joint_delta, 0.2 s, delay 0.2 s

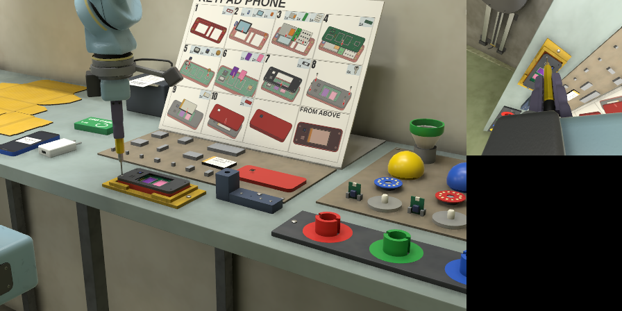R joints 53 25 51 135 -46 40 -121, 394 -65 97, -1 0 -100, 68 73 -1, 12. Torso joints 525. Base. Camera -332 -830 421, 76 56 -34, 59 -81 -2

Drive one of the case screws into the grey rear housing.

R393471371504594453910488
